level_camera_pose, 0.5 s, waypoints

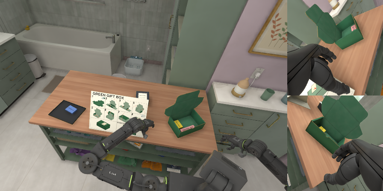R 595 901 509, -6 99 13, -43 -14 89, 40, tips 13 13 104, 18 66 106, 3 66 105, -10 66 102, -23 68 92. L 101 900 594, 9 99 10, -69 14 -71, 67, tips 13 1 105, 18 -79 105, 4 -79 105, -11 -79 102, -24 -80 90. Base. Camera 1074, 5 70 71, 100 -8 0
R649725377494599513457486589040t500500500i500500500m500500500r500500500l500500500 L525725398509599510431514429067t500500500i500500500m500500500r500500500l500500500 B500500500

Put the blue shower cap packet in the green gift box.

R648725377494599513457486589040r500499500 L525725399510599510431514429068m500499501 B503565509
